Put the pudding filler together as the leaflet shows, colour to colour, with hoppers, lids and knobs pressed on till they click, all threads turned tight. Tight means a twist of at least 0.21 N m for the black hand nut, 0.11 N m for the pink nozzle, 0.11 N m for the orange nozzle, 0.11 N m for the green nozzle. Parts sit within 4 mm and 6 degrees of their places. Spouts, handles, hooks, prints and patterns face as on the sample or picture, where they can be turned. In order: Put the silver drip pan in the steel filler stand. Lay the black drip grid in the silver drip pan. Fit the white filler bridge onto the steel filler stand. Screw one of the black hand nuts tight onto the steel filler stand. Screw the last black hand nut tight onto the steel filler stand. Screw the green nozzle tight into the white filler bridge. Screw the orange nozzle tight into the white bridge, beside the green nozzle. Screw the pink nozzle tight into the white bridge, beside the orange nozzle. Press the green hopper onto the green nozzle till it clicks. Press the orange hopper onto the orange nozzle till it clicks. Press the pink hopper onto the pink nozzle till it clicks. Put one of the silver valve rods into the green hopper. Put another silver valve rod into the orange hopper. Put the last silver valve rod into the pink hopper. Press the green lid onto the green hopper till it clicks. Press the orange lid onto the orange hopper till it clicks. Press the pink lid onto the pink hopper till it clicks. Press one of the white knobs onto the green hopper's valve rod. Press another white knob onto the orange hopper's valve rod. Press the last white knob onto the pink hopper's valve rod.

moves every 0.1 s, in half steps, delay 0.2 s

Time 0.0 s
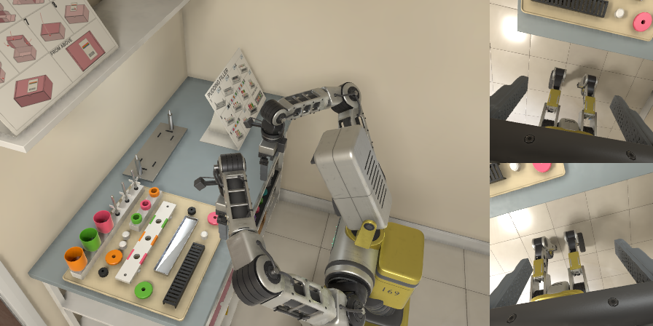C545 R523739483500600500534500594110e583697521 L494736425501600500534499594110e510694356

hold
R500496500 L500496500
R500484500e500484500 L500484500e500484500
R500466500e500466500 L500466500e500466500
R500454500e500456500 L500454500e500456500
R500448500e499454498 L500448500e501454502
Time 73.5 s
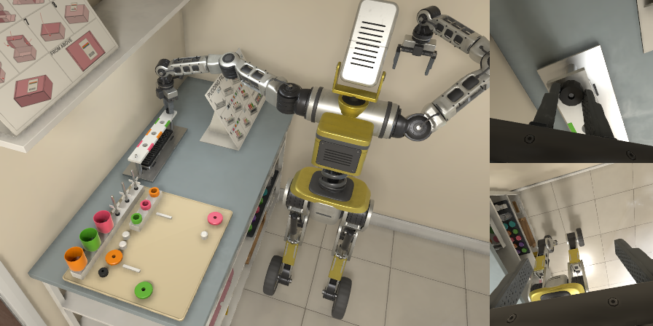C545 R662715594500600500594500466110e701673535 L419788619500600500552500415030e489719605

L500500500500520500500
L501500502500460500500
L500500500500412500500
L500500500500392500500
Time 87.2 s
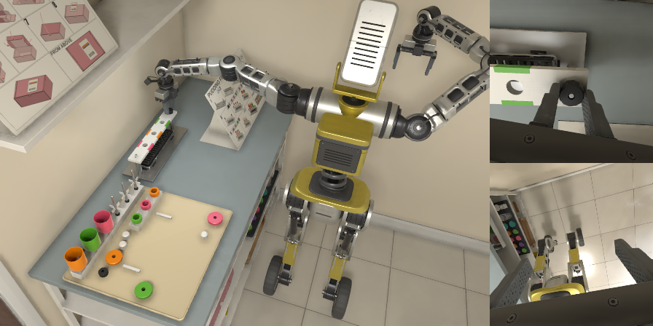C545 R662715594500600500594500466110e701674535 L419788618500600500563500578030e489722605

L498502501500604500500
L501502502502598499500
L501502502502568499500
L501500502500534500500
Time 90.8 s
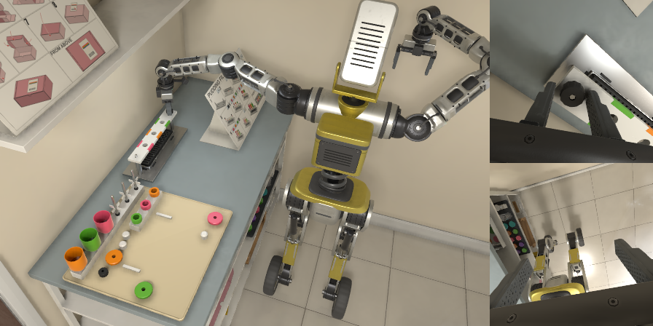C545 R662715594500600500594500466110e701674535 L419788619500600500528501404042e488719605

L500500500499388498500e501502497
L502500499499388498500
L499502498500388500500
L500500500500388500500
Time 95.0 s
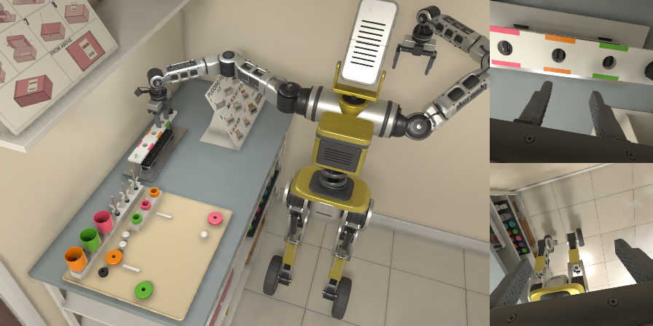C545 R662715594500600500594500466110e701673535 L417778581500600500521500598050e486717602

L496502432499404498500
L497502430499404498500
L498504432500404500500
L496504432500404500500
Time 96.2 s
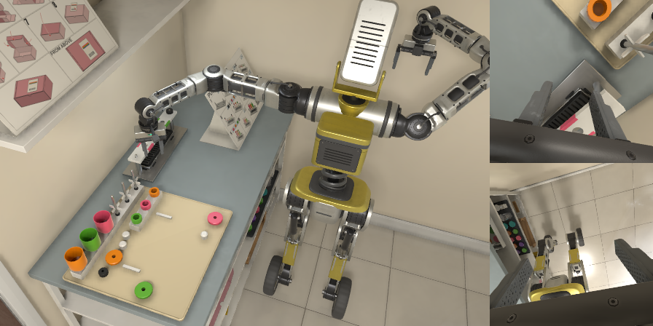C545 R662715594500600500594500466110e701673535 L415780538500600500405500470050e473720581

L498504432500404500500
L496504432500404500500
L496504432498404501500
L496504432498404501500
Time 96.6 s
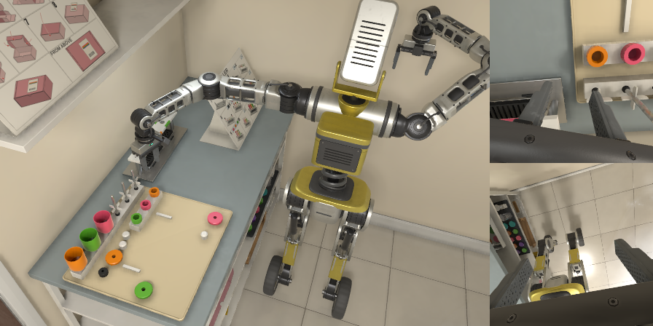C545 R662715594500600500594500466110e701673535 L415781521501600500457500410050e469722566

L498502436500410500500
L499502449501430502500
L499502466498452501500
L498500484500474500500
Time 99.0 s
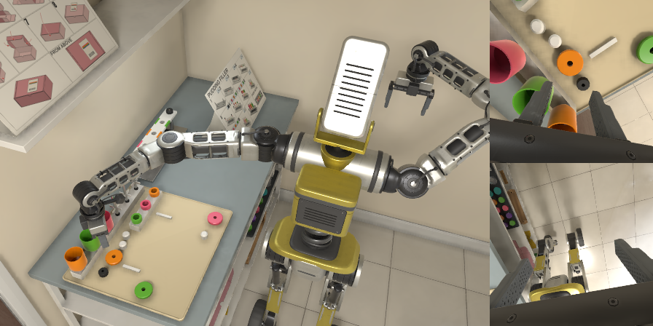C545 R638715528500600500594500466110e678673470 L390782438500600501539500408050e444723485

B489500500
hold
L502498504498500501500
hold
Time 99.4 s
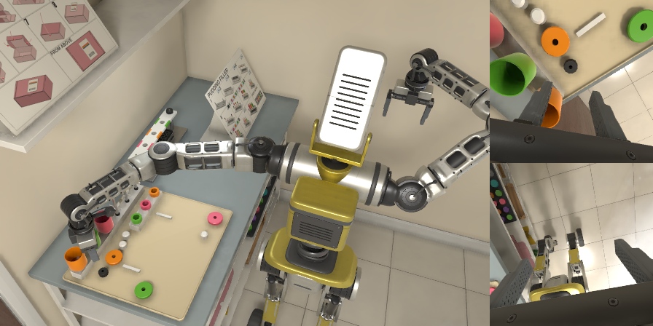C545 R634715518500600500594500466110e674673460 L387782427500600501539501408050e441723475

hold
hold
hold
L500504500
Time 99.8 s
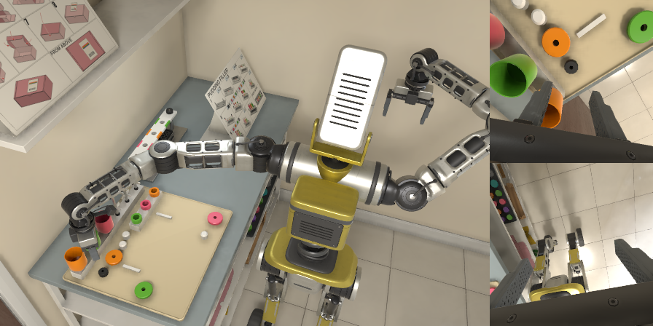C545 R635715519500600500594500466110e674673460 L387782428500600500539500408050e441723476

L500522500
L500544500
L500566500
L500576500
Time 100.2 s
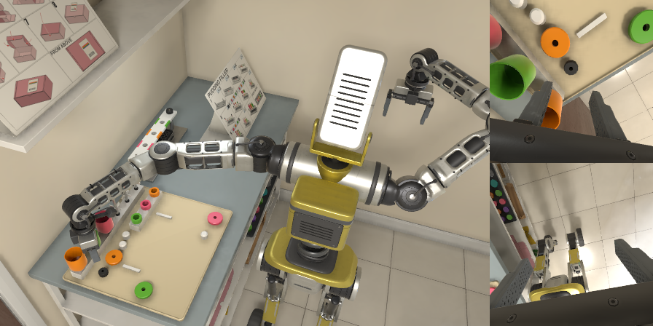C545 R635715519500600500594500466110e674673460 L387786428500600500539500408050e441725475

L500564500
L500546500
L500524500
hold
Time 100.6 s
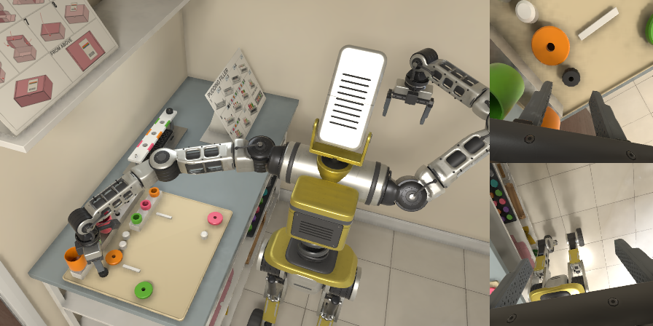C545 R635715519500600500594500466110e674673460 L387799428500600500539500408050e441729473

hold
hold
hold
L500516500
L497534499
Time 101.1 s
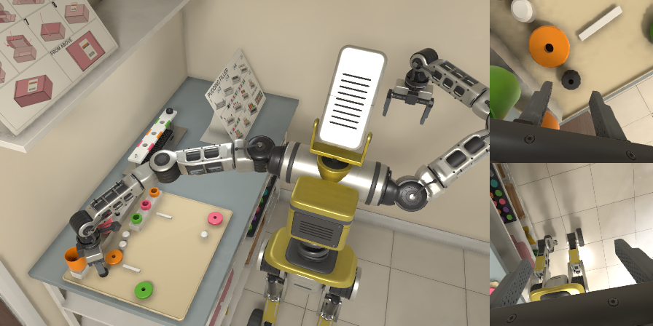C545 R635715519500600500594500466110e674673460 L387801428500600500539500408050e442730472

L497546499
L500550500
L501540502
L500526500
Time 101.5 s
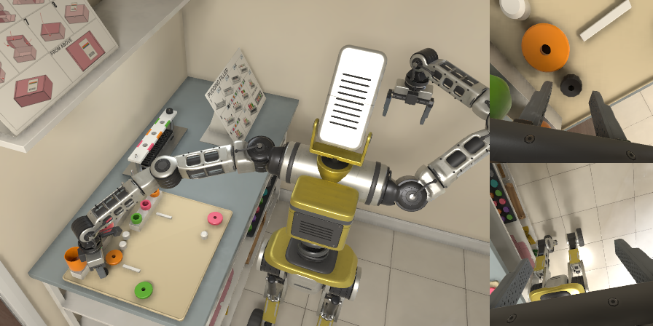C545 R635715519500600500594500466110e674673460 L387810428500600500539500408050e443734468

L499512498
hold
hold
L500500500500500500460
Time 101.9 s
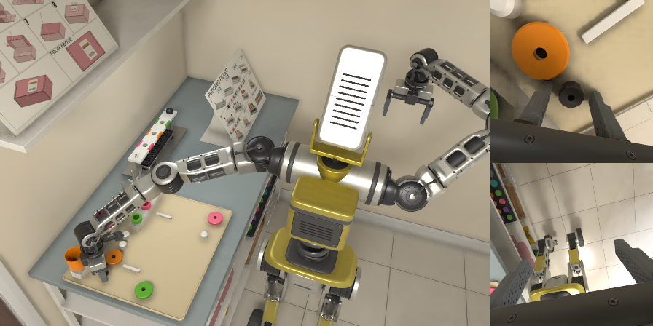C545 R635715519500600500594500466110e674673460 L387814428500600500539500408050e443736467

L500500500500500500460
L500500500500500500460
L501500502500500500490
L501500502500500500490
L500500500500500500490
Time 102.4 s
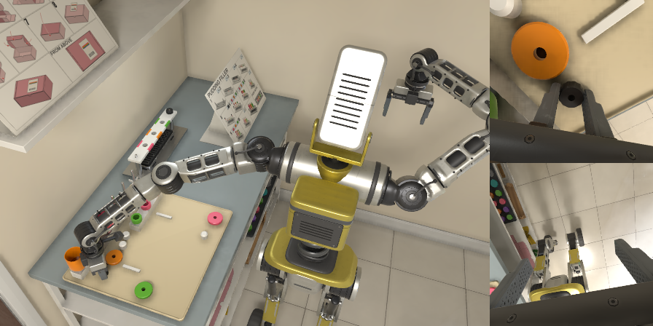C545 R635715519500600500594500466110e674673460 L387814428500600500539500408030e443736467

L500496500
L500476500
L500450500
L499422498
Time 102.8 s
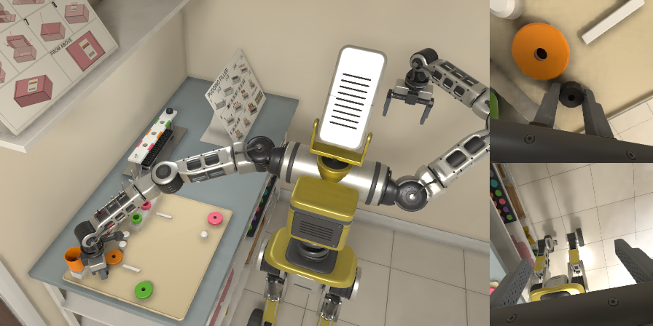C545 R635715519500600500594500466110e674673460 L387813428500600500539500408030e443735468

L500402500
L500392500
L500394506
L504412535502510499500
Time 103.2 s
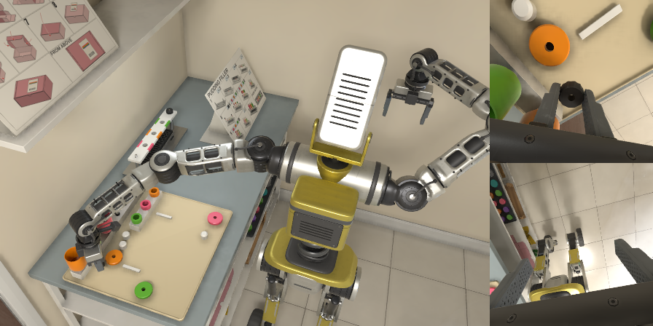C545 R635715519500600500594500466110e674673460 L387798428500600500539500408030e441729473

L506434567500522500500
L507460590499532498500
L507480603499536498500
L509488607500538500500
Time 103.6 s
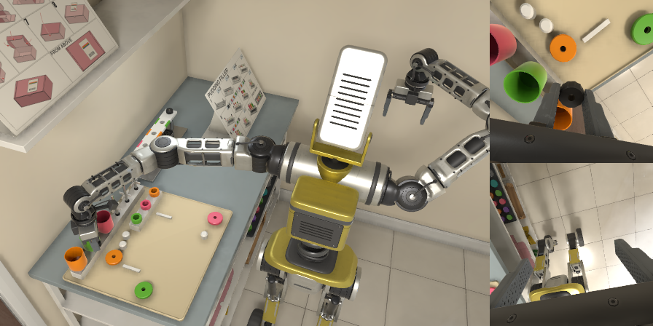C545 R635715519500600500594500466110e674673460 L387777438499600500529500404030e442722489

L507488607502538499500
L507488607502536499500
L509488607500536500500e532496573
L509490607500538500500e535500570
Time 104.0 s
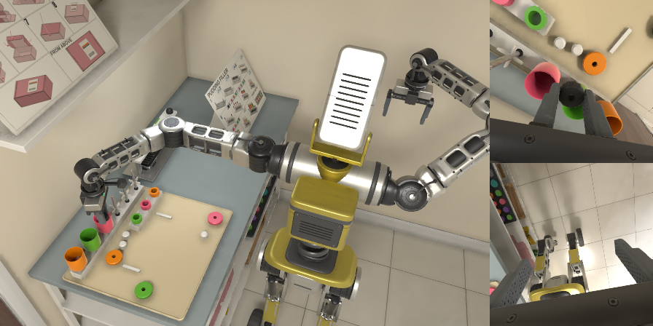C545 R635715519500600500594500466110e674673460 L389774462500600500501500400030e447719508

L507490607499538498500
L507492607499536498500
L508492609502536499500
L508492609502538499500
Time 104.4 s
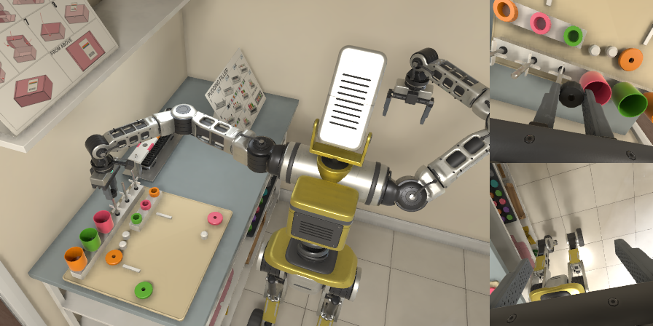C545 R635715519500600500594500466110e674673460 L391772485500600499472499404030e455719522

L507492607500538500500
L507494607500536500500
L507492607501536502500
L507492607503538501500
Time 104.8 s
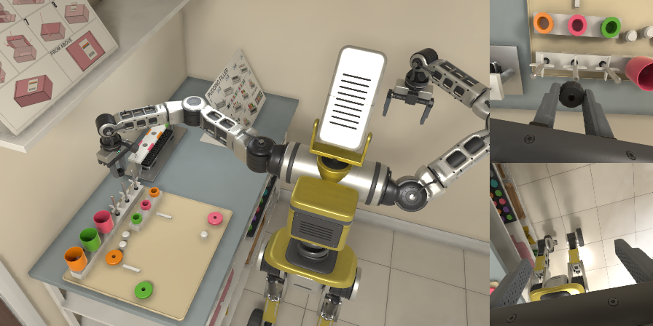C545 R635715519500600500594500466110e674673460 L392770509500600499446500416030e462718531

L507494607502538499500
L508496605500536500500
L507502597500532500500
L505518565500522500500
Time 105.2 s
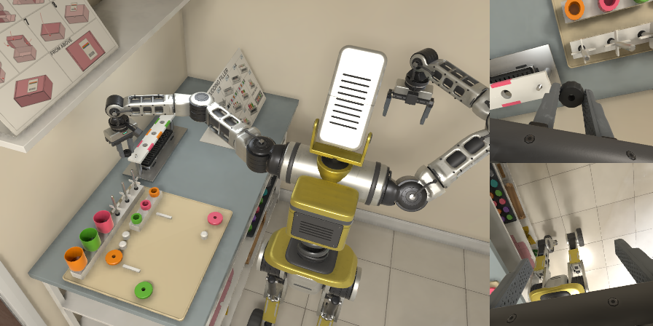C545 R635715519500600500594500466110e674673460 L394769530500600500427500432030e466718534

L501532530502510499500
L499524509
hold
L500500500501500502500
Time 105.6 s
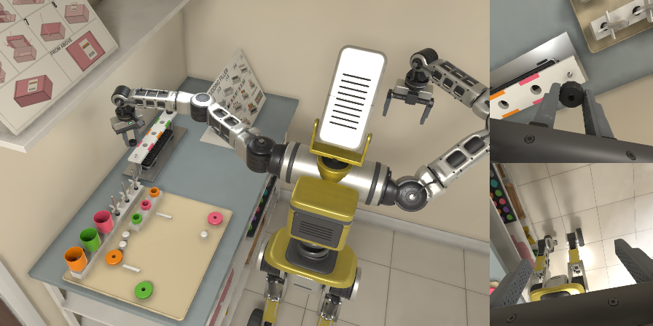C545 R635715519500600500594500466110e674673460 L395772545500600500416500445030e466720534

hold
hold
L499522498
L502546499
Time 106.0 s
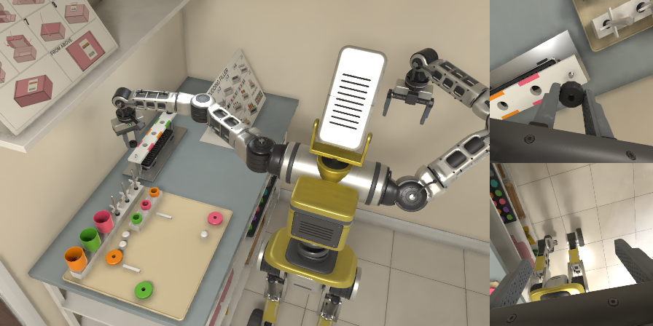C545 R635715519500600500594500466110e674673460 L395773545500600500416500445030e467720535

L502554499e503518501
L503552501e500516500
L500540500e497514497
L500528500
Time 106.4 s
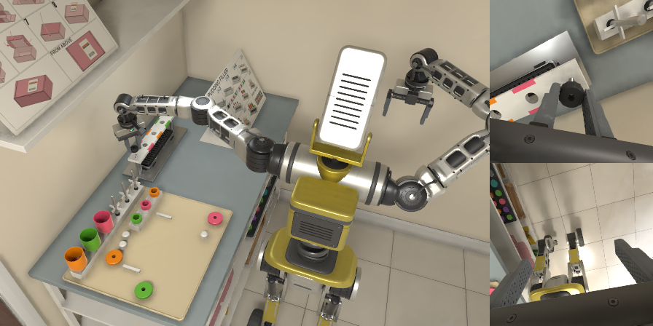C545 R635715519500600500594500466110e674673460 L395781545500600500416500445030e467723535

L500514500
hold
hold
hold
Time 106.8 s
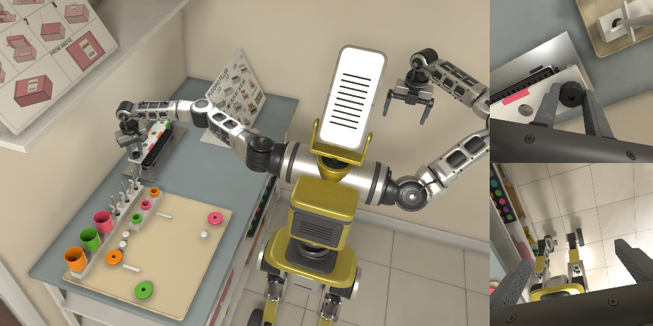C545 R635715519500600500594500466110e674673460 L395788545500600500416500445030e467725535

L498500501500548500500
L498500501500594500500
L498500501500610500500
L498500501500612500500e497496499
L498500501500612500500
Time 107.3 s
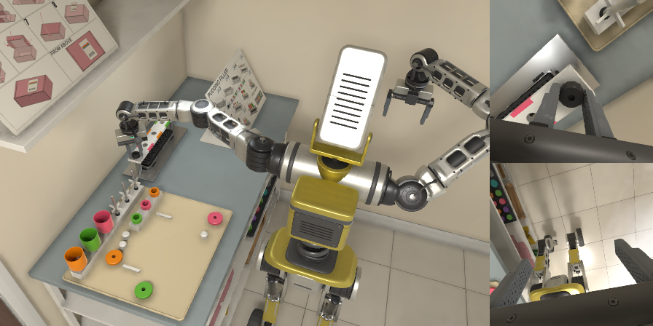C545 R635715519500600500594500466110e674673460 L395788545500600500403500476030e467726534

L498500501500612500500
L498500501500612500500
L498500501500612500500e499496498
L498500501500614500500
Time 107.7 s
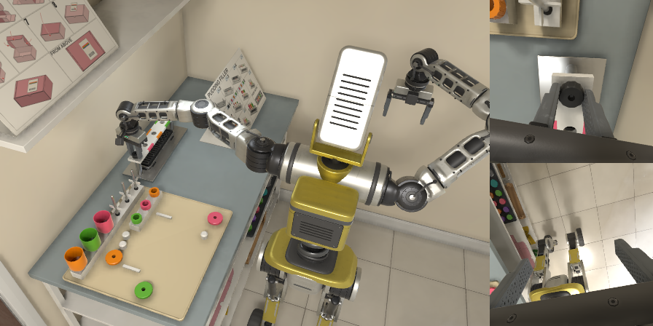C545 R635715519500600500594500466110e674673460 L396788545500600500417500556030e467726534

L498500501500614500500
L498500501500612500500
L498500501500612500500e497496499
L497500503500612500500
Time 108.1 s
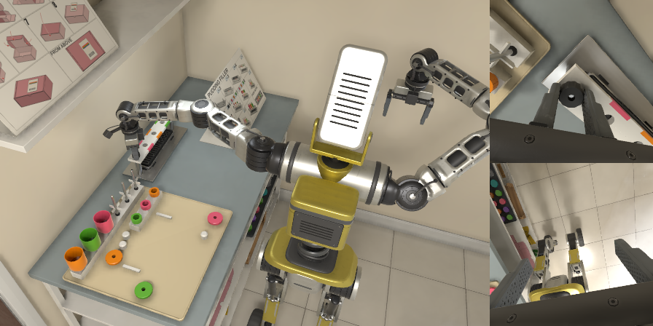C545 R635715519500600500594500466110e674673460 L396788545500600500497500600030e467726534

L497500503500612500500
L497500503500614500500
L499500503500614500500e503496501
L499500503500612500500
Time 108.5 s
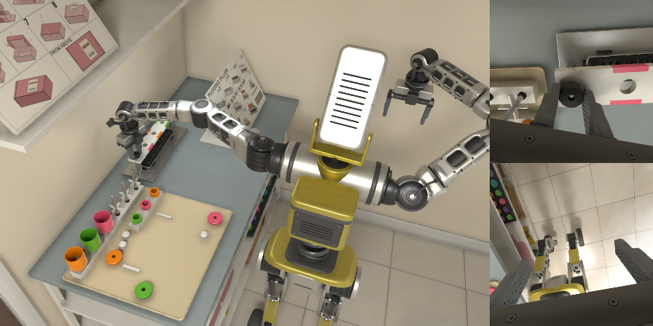C545 R635715519500600500594500466110e674673460 L396788545500600500572500570030e466726534

L499500503500612500500
L499502503500612500500
L499502503502614499500e499496498
L499502503502614499500
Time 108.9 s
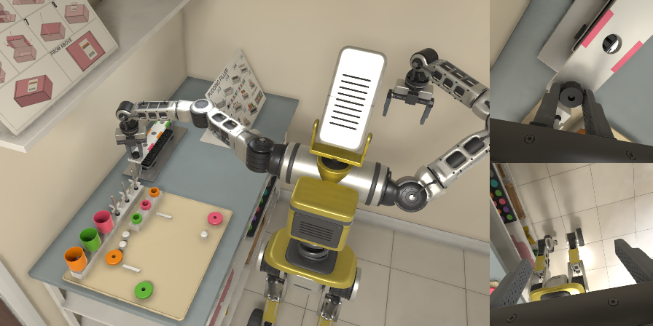C545 R635715519500600500594500466110e674673460 L396788544500600500600500504030e467726534

L499502503500612500500
L499502503500612500500
L499502503502606499512e495496498
L499500503500568500500
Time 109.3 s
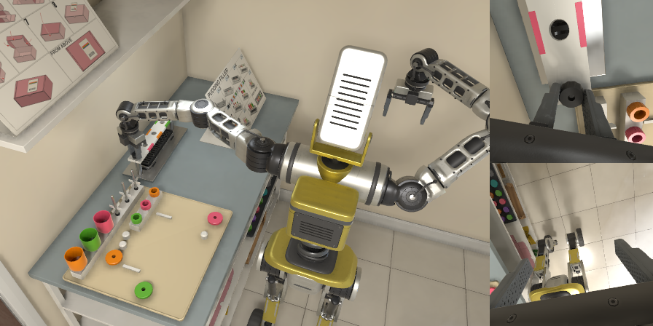C545 R635715519500600500594500466110e674673460 L395788545500600500570500428030e467726534

L499500503500520500500
L500500500500460500500
L502500499500414500500
L500500500500394500500
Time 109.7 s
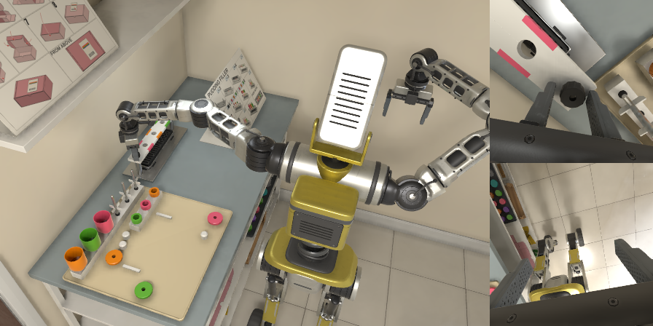C545 R635715519500600500594500466110e674673460 L395788545500600500527500404042e466725534

L500500500500390500500
L500500500500388500500e500494500
L500500500500388500500
L500500500500388500500
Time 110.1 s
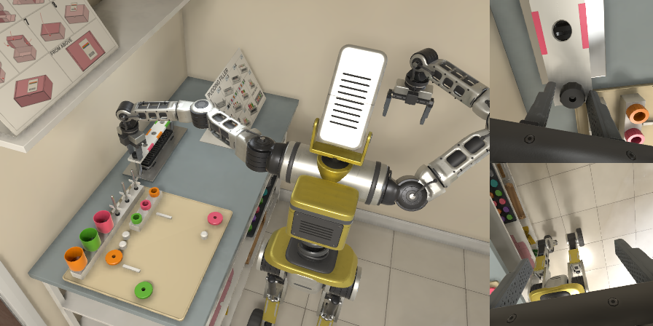C545 R635715519500600500594500466110e674673460 L395788545500600500584500446042e467726534

L500500500500390500500
L500500500500390500500
L500500500500388500500e497496499
L500500500500388500500
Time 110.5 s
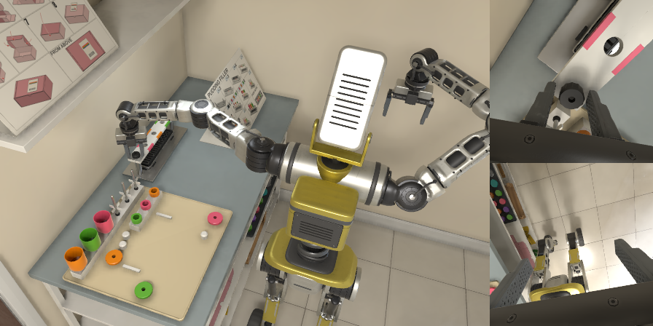C545 R635715519500600500594500466110e674673460 L395788545500600500597500526042e467726534

L500500500500390500500
L500500500500390500500
L500500500500388500500
L500500500500388500500e500496500
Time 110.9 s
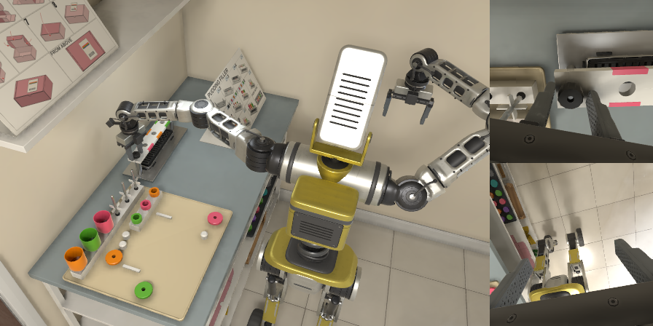C545 R635715519500600500594500466110e674673460 L395788545500600500545500589042e466726534

L500500500500390500500
L500500500500390500500
L499500498500388500500
L500500500501388502500e502496504
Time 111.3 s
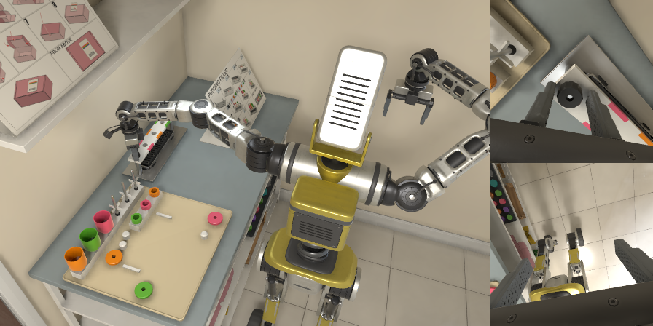C545 R635715519500600500594500466110e674673460 L395788545500600500455500589042e466726534

L500500500500390500500
L501500502500390500500
L500500500498388501500
L500500500500388500500e500498500
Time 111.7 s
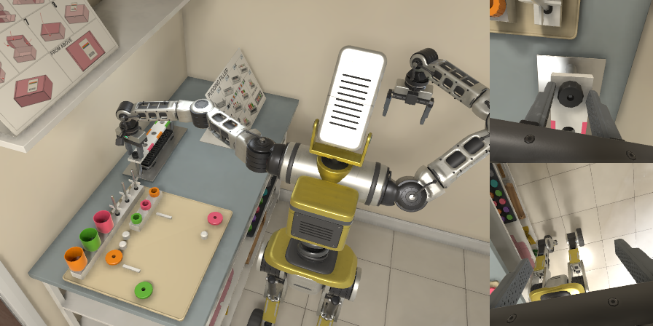C545 R635715519500600500594500466110e674673460 L395788545500600500407500536042e466726534

L500500500500396500460
L500500500500434500460
L500502500500482500490
L500502500500540500490
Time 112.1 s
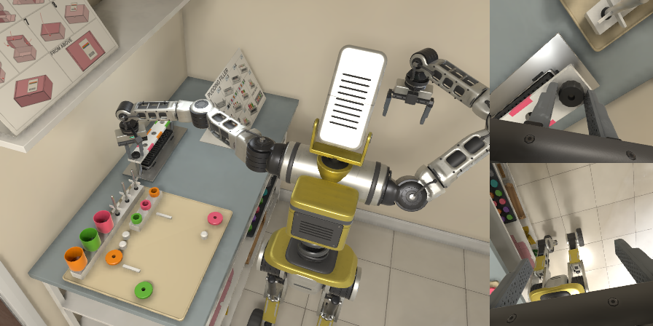C545 R635715519500600500594500466110e674673460 L395788545500600500413500451030e466726534

L500502500500588500490
L500502500500608500500e503496501
L500502500500612500500
L498502501500612500500
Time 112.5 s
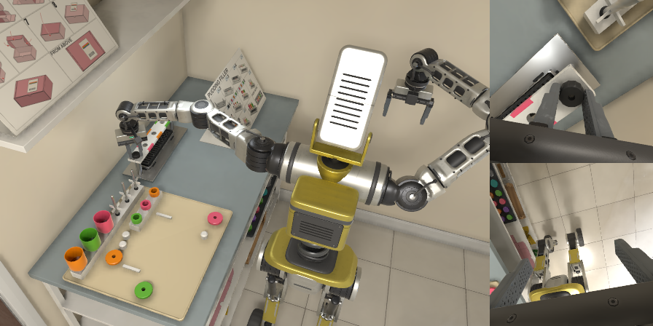C545 R635715519500600500594500466110e674673460 L395788545500600500403500477030e466726534

L498502501500612500500
L497502499500610500500e502496499
L497502499500610500500
L496502502500612500500
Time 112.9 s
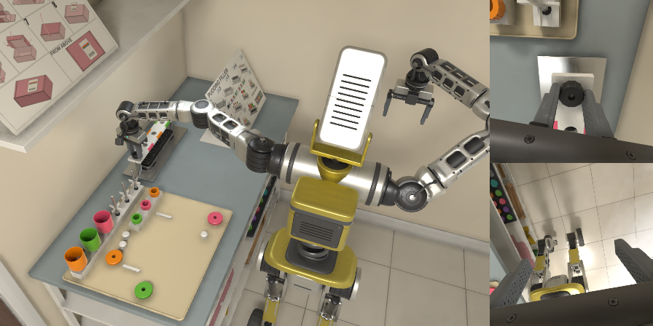C545 R635715519500600500594500466110e674673460 L396788545500600500418500557030e467726534

L496502502500612500500
L496502502500612500500
L496502502500612500500e499494498
L496502502500612500500
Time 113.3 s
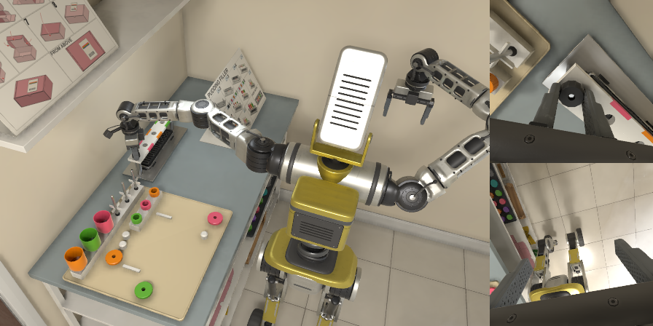C545 R635715519500600500594500466110e674673460 L396788545500600500487500599030e467726535

L496502502500612500500
L497502503500612500500
L497502503500612500500
L497502503500612500500e495496498
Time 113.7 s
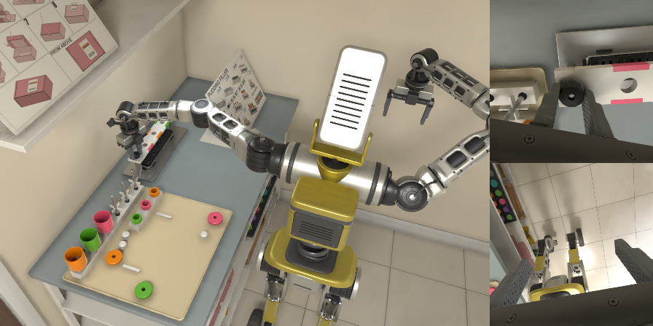C545 R635715519500600500594500466110e674673460 L396788544500600500565500576030e467726534

L497502503500612500500
L498502505502612499500
L498502505502610499500
L500502504502610499500e500496500
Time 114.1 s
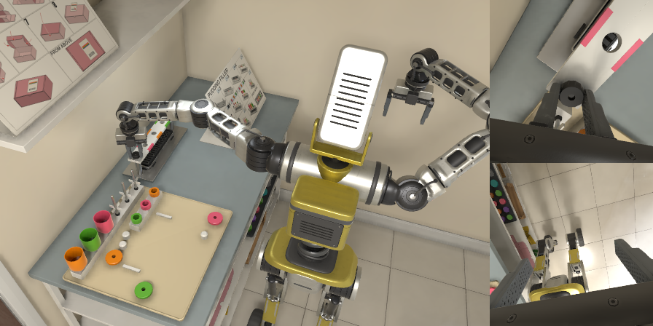C545 R635715519500600500594500466110e674673460 L395788544500600500600500491030e466726534

L500502504502612499500
L500502504500612500500
L500502504500604500500
L502502504499566498500
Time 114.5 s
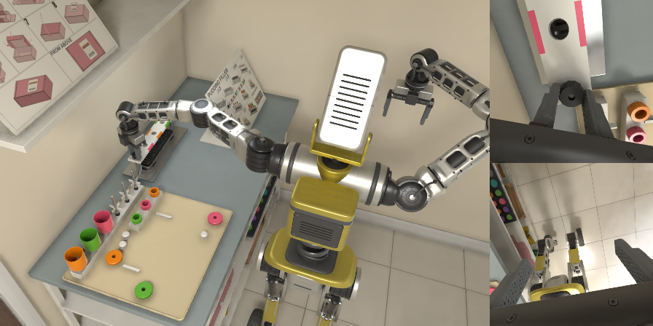C545 R635715519500600500594500466110e674673460 L395788544500600500569500427030e467725534

L501502502499524498500
hold
hold
L501502502499502498512
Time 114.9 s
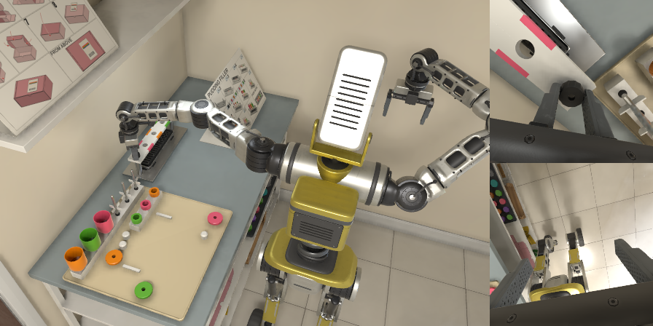C545 R635715519500600500594500466110e674673460 L395788545500600500525500403030e467726534

L502502504499496498500
L501502502500456500500e500494500
L499500498500412500500
L502498499500392500500
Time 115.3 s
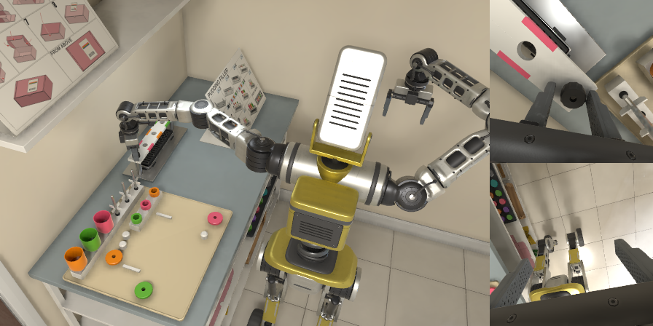C545 R635715519500600500594500466110e674673460 L395789545500600500530500405042e466726534

L500500500500390500500
L500500500500388500500
L500500500500388500500e496496500
L500500500500390500500
